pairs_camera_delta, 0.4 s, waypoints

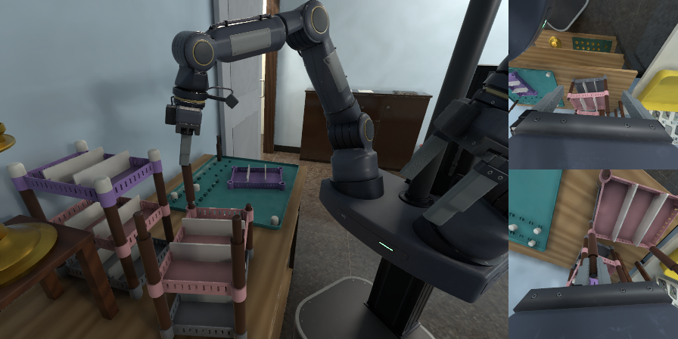R -159 -26 544, -20 90 38, 26 42 -87, 13. L 236 27 335, -40 77 50, -29 42 -86, 110. Base. Camera 1273, 0 -90 -43

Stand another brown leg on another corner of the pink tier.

R: position x=-1 y=+0 z=+2 rotation rx=+0.1 ry=+0.1 rz=+0.1 grip=-13 | L: position x=+0 y=+0 z=+0 rotation rx=-0.1 ry=-0.2 rz=-0.4 | base forward=+0 left=+0 turn_left=+0.0
